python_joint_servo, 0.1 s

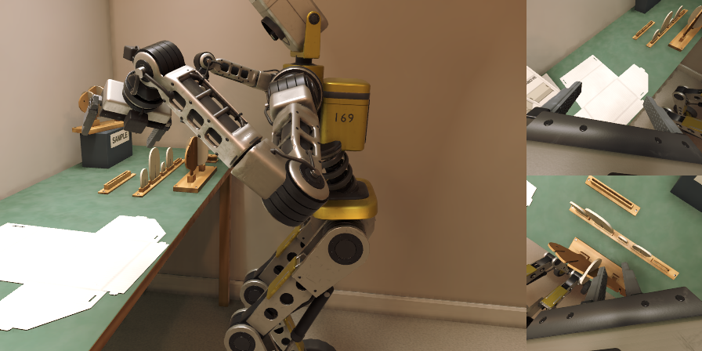R joints 64 73 -50 110 -88 87 -12, 438 -311 195, 24 26 -94, 72 -69 -1, 27. L joints -19 64 55 121 105 -85 137, 363 368 276, 57 -50 -65, -79 -55 -27, 110. Torso joints 329. Base. Camera -3 1155 443, 11 -95 -28, -99 -13 4
right.servo_j([1.116, 1.268, -0.871, 1.913, -1.528, 1.516, -0.205])
right.gripper.move(0.027)
left.servo_j([-0.331, 1.117, 0.951, 2.107, 1.826, -1.490, 2.393])
left.gripper.move(0.110)
torso.move(0.329)
base.move(0.000, 0.000, 0.000)

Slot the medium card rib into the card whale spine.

right.servo_j([1.120, 1.211, -0.879, 1.770, -1.513, 1.551, -0.461])
